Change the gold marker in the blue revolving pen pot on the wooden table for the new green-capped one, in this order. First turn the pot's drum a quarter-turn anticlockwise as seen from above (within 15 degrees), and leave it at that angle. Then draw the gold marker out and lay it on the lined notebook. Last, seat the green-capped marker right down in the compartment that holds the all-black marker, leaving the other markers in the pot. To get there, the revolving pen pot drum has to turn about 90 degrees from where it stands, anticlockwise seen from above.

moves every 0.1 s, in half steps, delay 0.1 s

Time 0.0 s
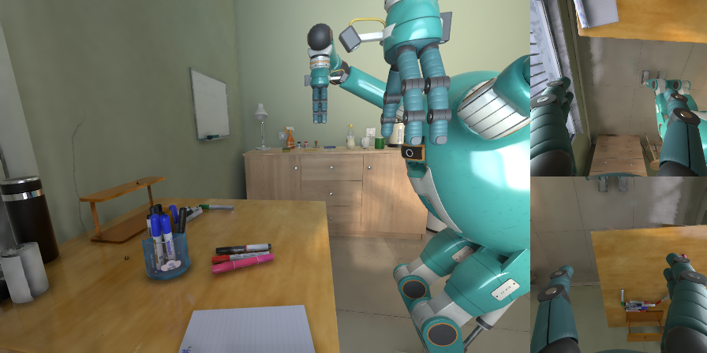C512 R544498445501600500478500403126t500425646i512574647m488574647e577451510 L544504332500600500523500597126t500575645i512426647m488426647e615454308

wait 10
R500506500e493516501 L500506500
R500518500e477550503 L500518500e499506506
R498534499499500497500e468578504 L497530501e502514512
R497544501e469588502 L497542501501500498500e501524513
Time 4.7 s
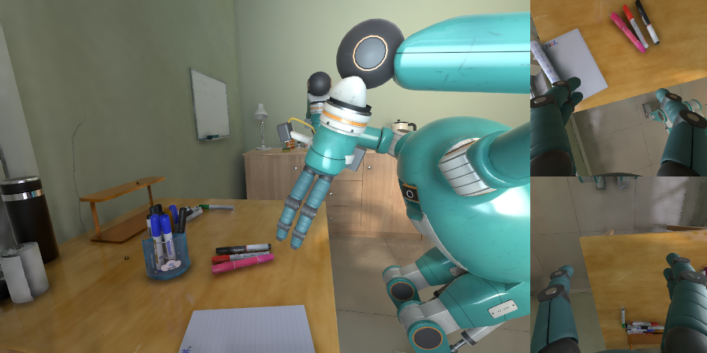C512 R544530445501600500478500402126t500425646i512574647m488574647e561505509 L510536342469591529551490585104t500562646i512440647m488440647e599496305

L391502529521514537500t500508498
L391504529519510537500
L391504531519506537500
L391504531517504536500
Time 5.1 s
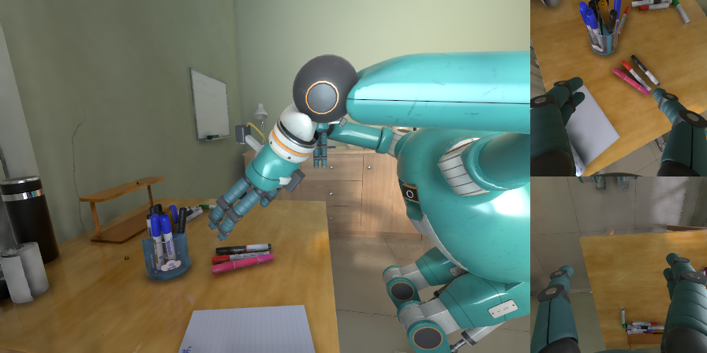C512 R544530445501600500478500402126t500425646i512574647m488574647e561505509 L486536349452574547563493577102t500560646i512441647m488441647e586502305

L403504528515502531500
L421502522513500525500i500499500m500499500
L441500516509498519500
L463500510505498513500
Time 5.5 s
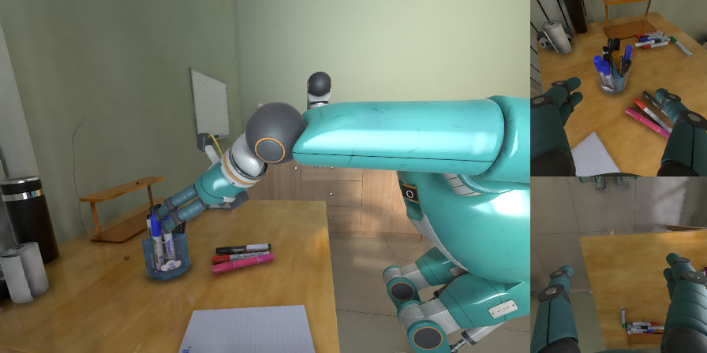C512 R544530445501600500478500402126t500425646i512574647m488574647e561505509 L464536356438555556566498575105t500562645i512440646m488440646e574510309

L482500505
L495502502501498503500
hold
hold
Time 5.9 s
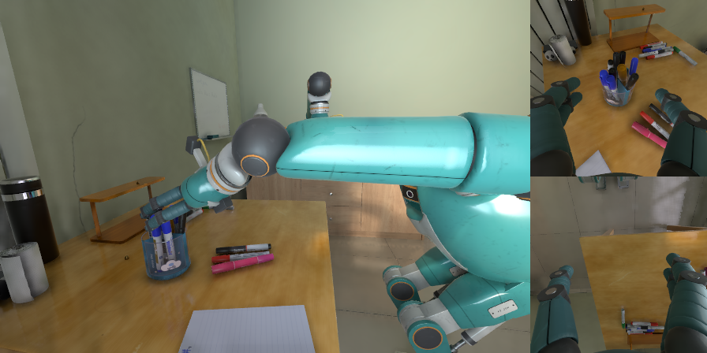C512 R544530445501600500478500402126t500425646i512574647m488574647e561505509 L459536358435550557566500575105t500562645i512439646m488439646e571512310

hold
L493510506
L485524513
L475540522
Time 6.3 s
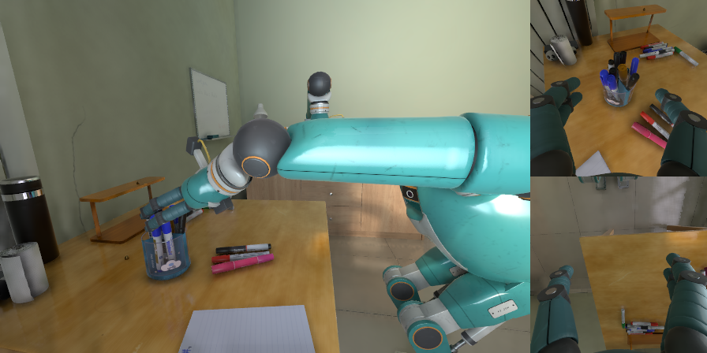C512 R544530445501600500478500402126t500425646i512574647m488574647e561505509 L458537358434550557565500576105t500562645i512439646m488439646e570512310

L468552528
L462558532
L464556532
Re500502500 L468550528500500500500e465524524
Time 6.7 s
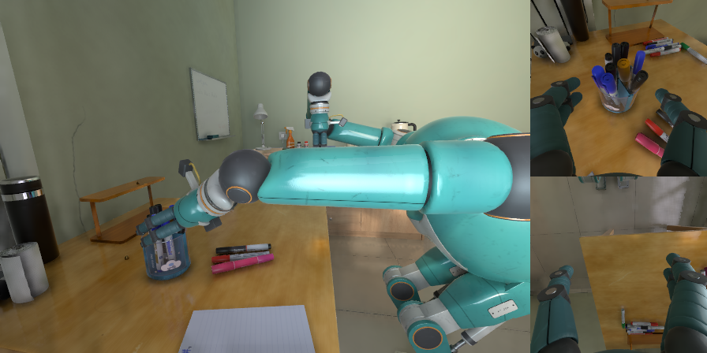C512 R544530445501600500478500402126t500425646i512574647m488574647e561505509 L452547364434550557565500576105t500562645i512439646m488439646e563518314

L473546523
L476538520500500500500
L481534518
L486522511
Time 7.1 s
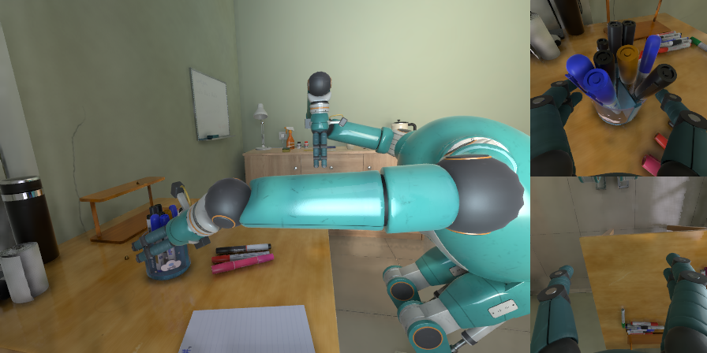C512 R544530445501600500478500402126t500425646i512574647m488574647e561505509 L446557369435550557566499575105t500562645i512439646m488439646e557524319

L491516507
hold
L499502502
hold
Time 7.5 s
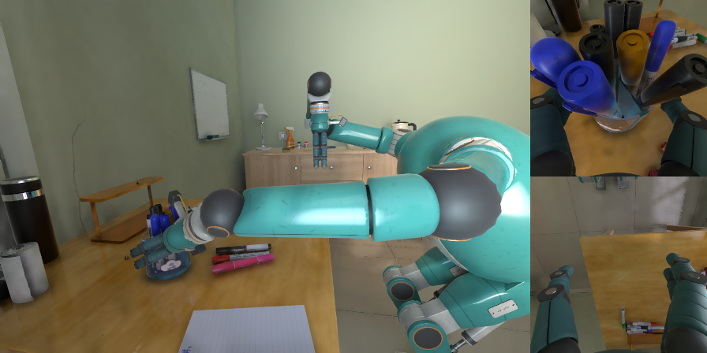C512 R544530445501600500478500402126t500425646i512574647m488574647e561505509 L443561371435550557566499576105t500562645i512439646m488439646e554526321

hold
hold
Lt500494500i500506500m500506500
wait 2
Li500506500m500506500
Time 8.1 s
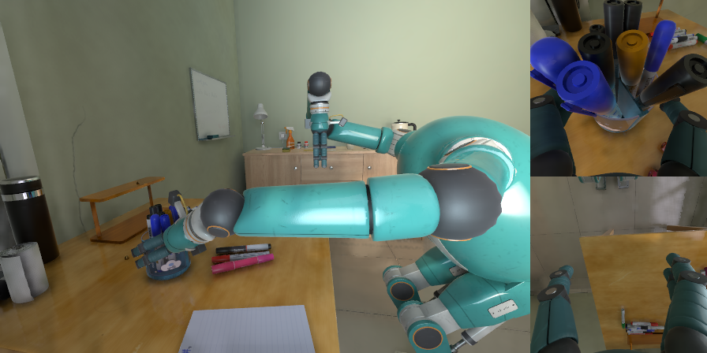C512 R544530445501600500478500402126t500425646i512574647m488574647e561505509 L444561371435550557565500576097t500558645i512443646m488443646e554526321

Lt500499500i500506500m500506500
Lt500498500i500506500m500506500
Lt500497500i500501500m500501500
Lt500501500i500501500m500501500
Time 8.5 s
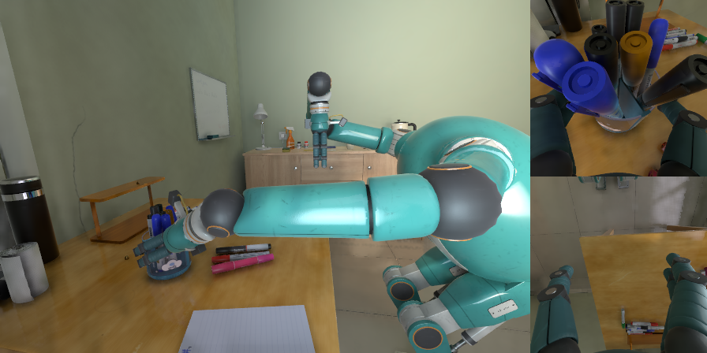C512 R544530445501600500478500402126t500425646i512574647m488574647e561505509 L443561371435550557565500576090t500556645i512449646m488449646e554526321

Lt500496501i500504501m500504501
Lt500492501i500508501m500508501
Lt500489501i500509501m500509501
Li500508500
L500502500t500489500i500509500m500509500
L500504500
hold
L500504500
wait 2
L500504500498494499500
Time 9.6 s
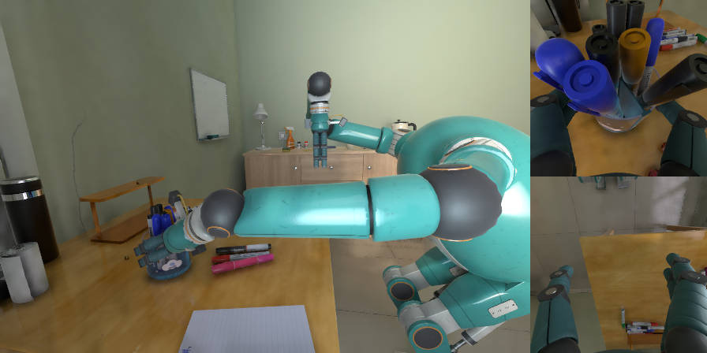C512 R544530445501600500478500402126t500425646i512574647m488574647e561505509 L443561371435550557565500576087t500554646i512450647m488450647e555526321

L500506500498488499500
L502506501498478499500
L502506501498470499500
Re502500501 L502506501500472500500e504456500
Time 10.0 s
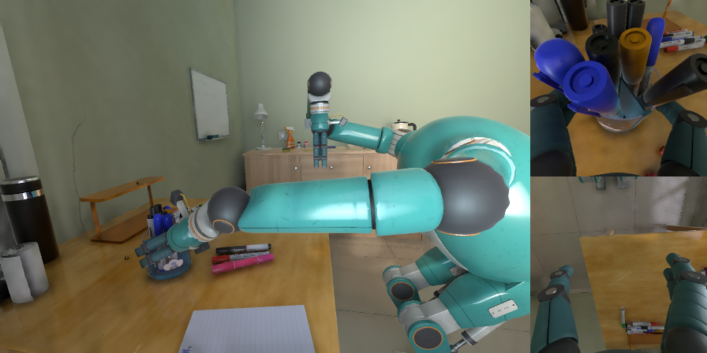C512 R544530445501600500478500402126t500425646i512574647m488574647e561505509 L444561371430550550558500581087t500555645i512451647m488451647e556523320

L502506501500476500500
L502506501500476500500
L502506501500474500500
L502506501498474499500e495494507
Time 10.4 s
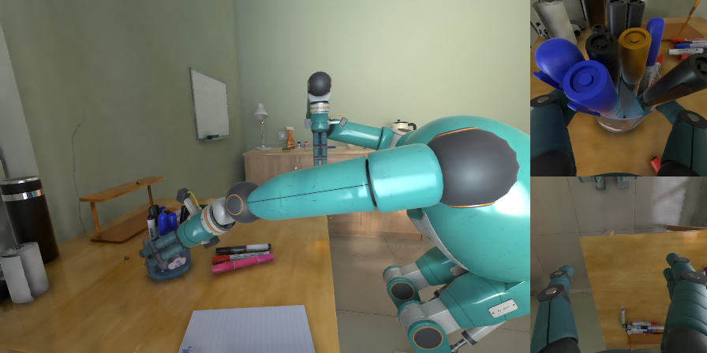C512 R544530445501600500478500402126t500425646i512574647m488574647e561505509 L444561371421550536542500591087t500555645i512451647m488451647e556515320

L502506501498472499500
L501506503500468500500
L501506503500464500500
L501506503498462499500
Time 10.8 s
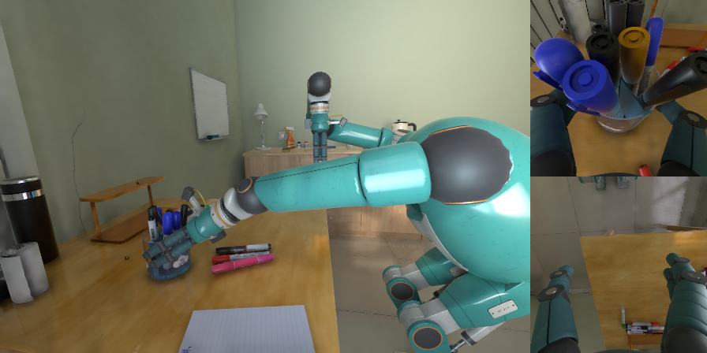C512 R544530445501600500478500402126t500425646i512574647m488574647e561506509 L444561372415550519522499598087t500555645i512451647m488451647e555516321

L498506504498462499500
L500504504500462500500
L500504504500462500500
L498504504500460500500
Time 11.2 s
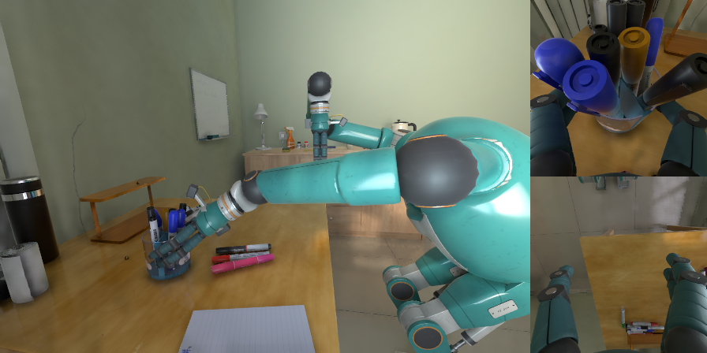C512 R544530445501600500478500402126t500425646i512574647m488574647e561506509 L444561372414550495494499600087t500555645i512451647m488451647e550518326

L498504504498460499500
L498504504498462499500
L498504504499462502500e468502554
L498504504499462502500
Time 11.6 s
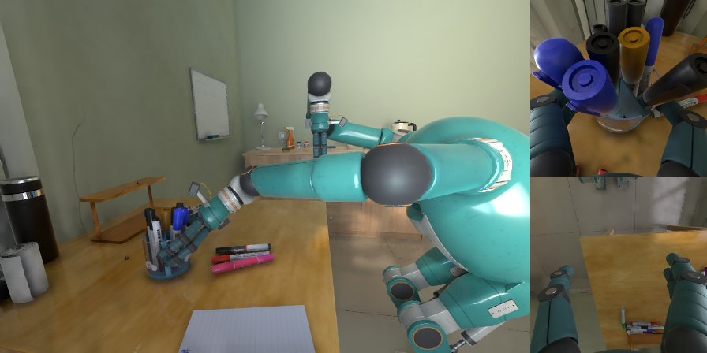C512 R544530445501600500478500402126t500425646i512574647m488574647e561506509 L444561372419550471466499594087t500555645i512451647m488451647e543520336

L498502506498462499500
L498502506498460499500
L498502506500462500500
L498502506500464500500
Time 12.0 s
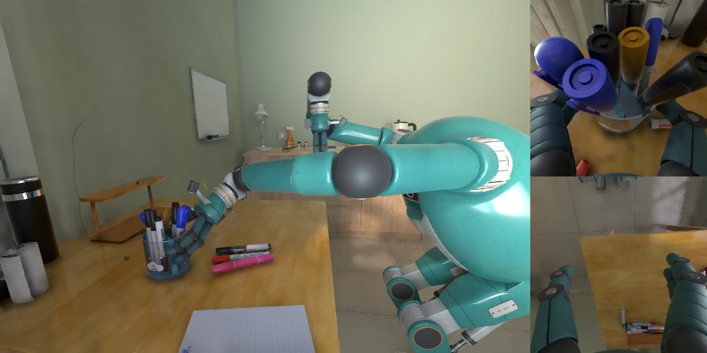C512 R544530445501600500478500402126t500425646i512574647m488574647e561505509 L444562373430550449441499581087t500555645i512451647m488451647e536522349

L497500503500466500500
L498500504500472500500
L499500502500482500500
L499500502
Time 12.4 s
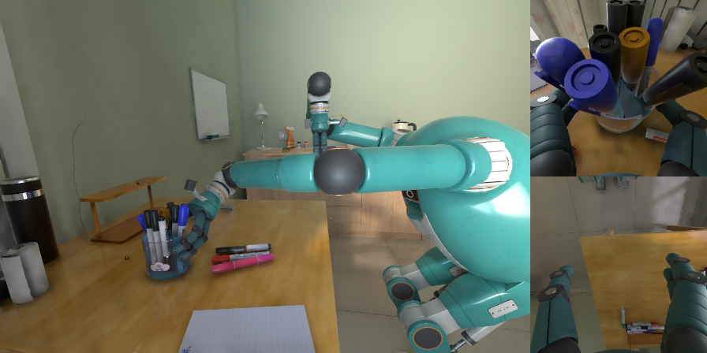C512 R544530445501600500478500402126t500425646i512574647m488574647e561505509 L444562373444550434423499564087t500555645i512451647m488451647e532524363

L500500500498498499500
hold
hold
L500500500500500500500t500494501i500505500m500505500
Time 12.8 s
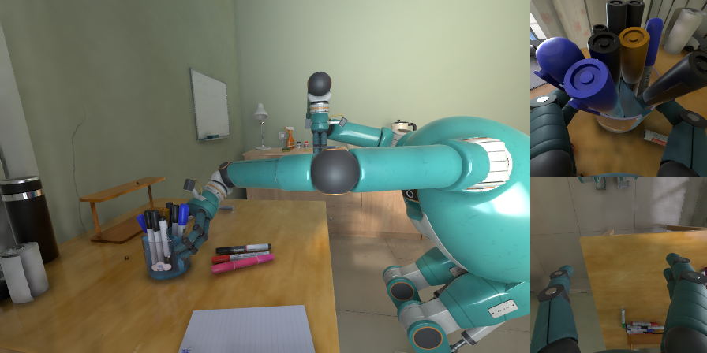C512 R544530445501600500478500402126t500425646i512574647m488574647e561505509 L444562373447550432421500561087t500555645i512451647m488450647e532524365

L500498500t500499500i500501500m500501500
Lt500501500i500499500m500499500
L499496502t500502500i500497500m500497500
L502488505t500503500i500496500m500496500
L507480509t500506500i500493500m500493500
L511468514t500503500
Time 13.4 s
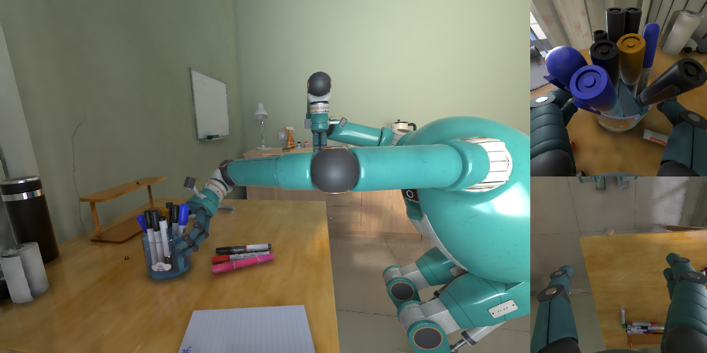C512 R544530445501600500478500402126t500425646i512574647m488574647e561505509 L444561373447550432421500561092t500557645i512448647m488448647e532524365

L515454520t500501500
L519440526t500499500
L522430529t500499500e502458510
L525424533e505446513
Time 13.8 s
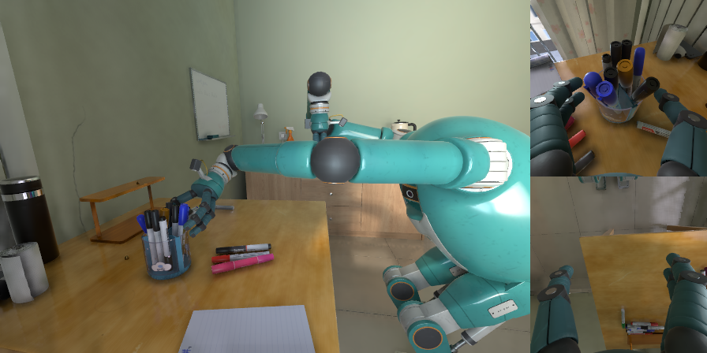C512 R544530445501600500478500402126t500425646i512574647m488574647e561505509 L448549379447550432421500561100t500560645i512442647m488442647e532519366

L526424531e505450513
L519438526e506458516
L512458518e507464514
L507476509
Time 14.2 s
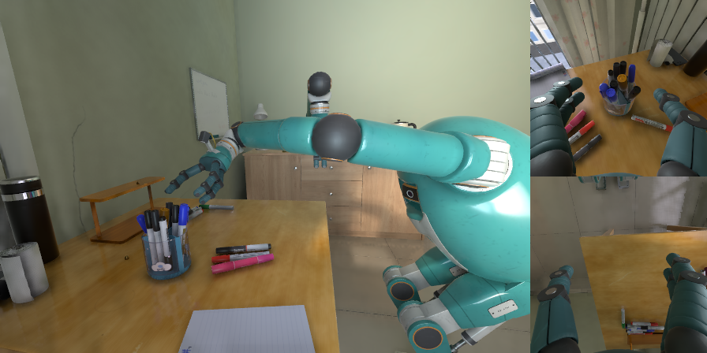C512 R544530445501600500478500402126t500425646i512574647m488574647e561505509 L453535385447550432421500561100t500559645i512442647m488442647e533508368

hold
hold
hold
hold
L498500499507494505500t500495500i500504500m500504500
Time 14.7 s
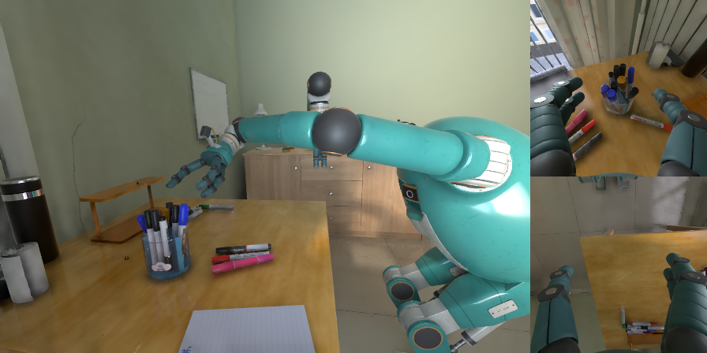C512 R544530445501600500478500402126t500425646i512574647m488574647e561505509 L453532385447550432421500561100t500559645i512442647m488442647e534505369

L496500498515488511500t500488500i500511500m500512500
L497498497525478517500t500488500i500511500
L496496494536470522500i500511500m500512500
L495494491546460529500t500495500i500512500m500512500
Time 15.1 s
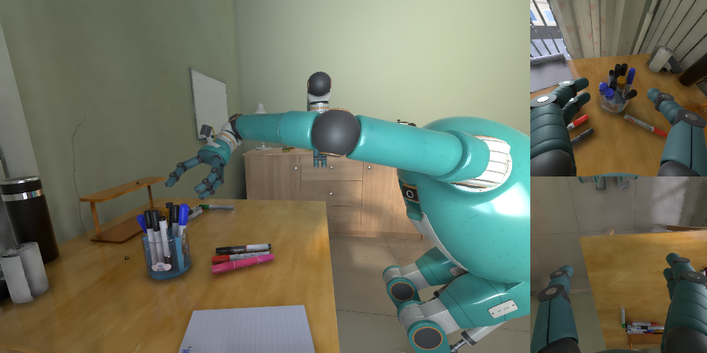C512 R544530445501600500478500402126t500425646i512574647m488574647e561505509 L453532385450555433415484550079t500549645i512452647m488452647e534506370

L491494490552454536500t500496500i500512500m500512500
L491496490552450536500t500495500i500512500m500512500
L493496491551448533500t500493500i500512500m500512500
L493498491551448533500t500490500i500512500m500512500
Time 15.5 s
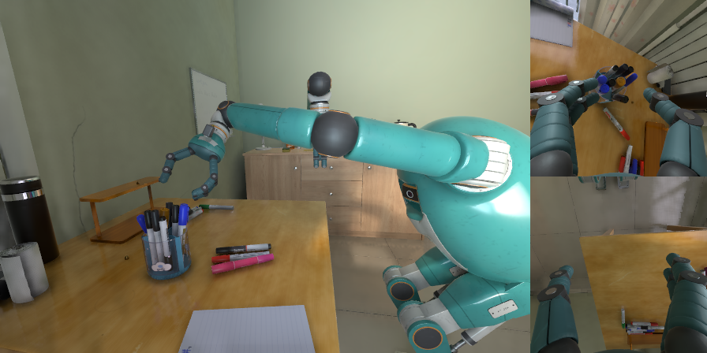C512 R544530445501600500478500402126t500425646i512574647m488574647e561505509 L451531383458569441413451505061t500543645i512465647m488466647e533507372

L493498491549446532500t500488500i500512500m500512500
L492498488548444530500t500488500i500506500m500506500
L493500491549442528500t500488500i500506500m500505500
L494502489548442525500t500497500i500502500m500502500
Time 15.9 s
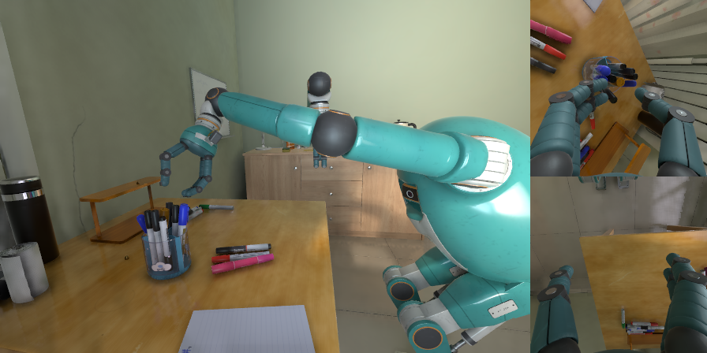C512 R544530445501600500478500402126t500425646i512574647m488574647e561505509 L450531381464580453435442451036t500530646i512477647m488478647e533506373

L494502489546440524500t500497499i500506499m500505499
L493502491545438522500t500497500i500501500m500501500
L493504491545438522500t500497499i500502499m500502499
L494504489546436520500t500494499i500504499m500504499
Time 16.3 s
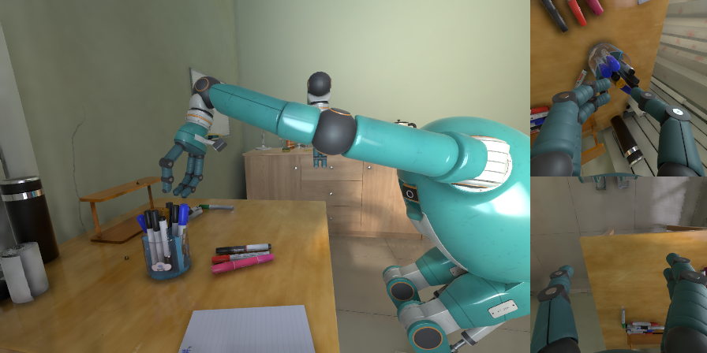C512 R544530445501600500478500402126t500425646i512574647m488574647e561505509 L449532379467588466471456415028t500526645i512481647m488481646e533506374

L492504488545436517500t500500501i500499500m500499500
L491504490546436515500t500497500i500502500m500502500
L494506489545434513500t500499501i500497501m500497501
L495510487546434509500
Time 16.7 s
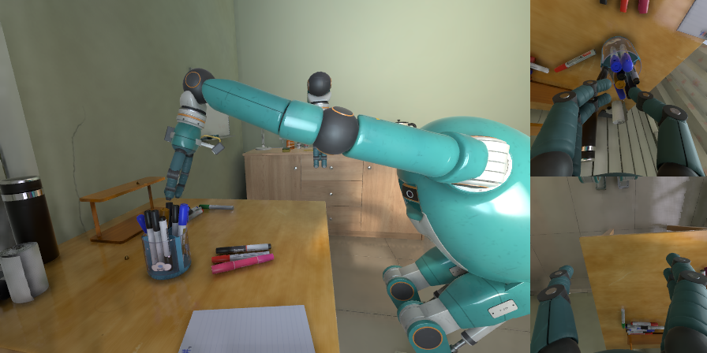C512 R544530445501600500478500402126t500425646i512574647m488574647e561505509 L447533377468594484527493404023t500522645i512482646m488482646e534505372

L494510489544436508500
L495508491539442506500i500499500m500499500
L495506491533450504500
L495504496525464502500
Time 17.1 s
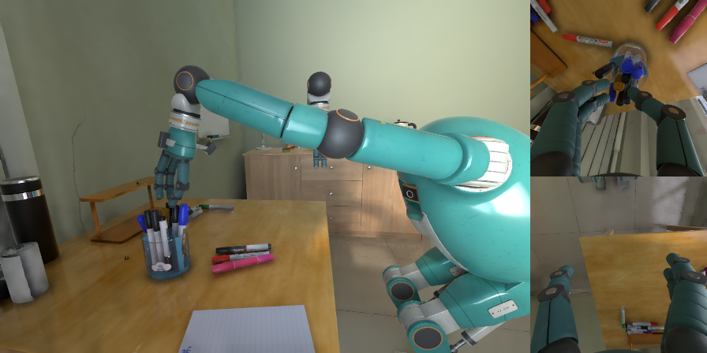C512 R544530445501600500478500402126t500425646i512574647m488574647e561506509 L446535375468595500566522428024t500521646i512480647m488480647e534507367

L497504497516476503500
hold
L500500500502498501500
hold
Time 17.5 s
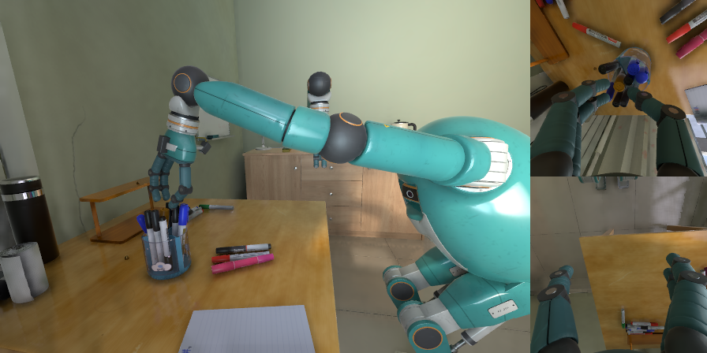C512 R544530445501600500478500402126t500425646i512574647m488574647e561506509 L445536374466594504575530442024t500521646i512480647m488480647e534508364

hold
hold
L499504497
L495510496
L493516497
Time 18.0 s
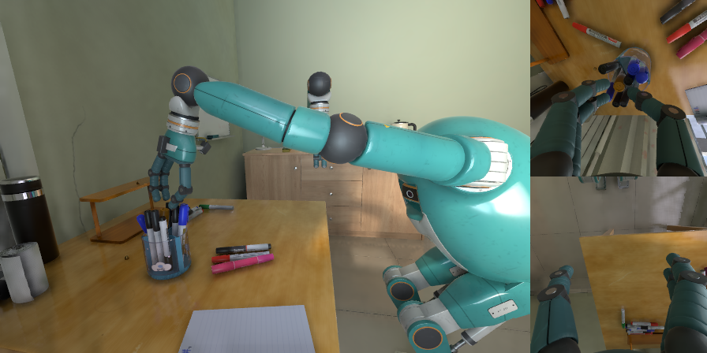C512 R544530445501600500478500402126t500425646i512574647m488574647e561505509 L445536374466594505575530442024t500521646i512480647m488480647e534508364

L493520497
L494522498
L494522499
L494518499500502500500
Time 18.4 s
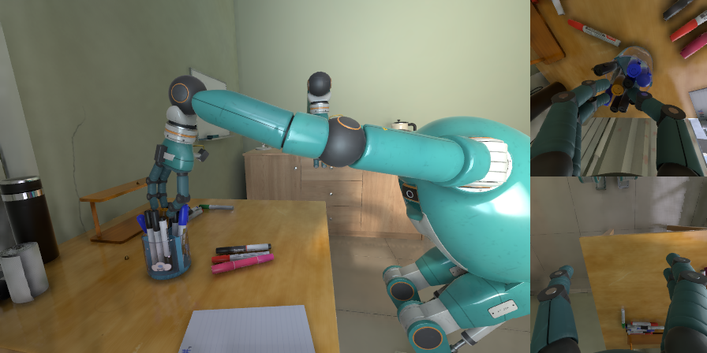C512 R544530445501600500478500402126t500425646i512574647m488574647e561505509 L444540374466594504575530442024t500521646i512480647m488480647e534510364

L497514501
hold
hold
hold
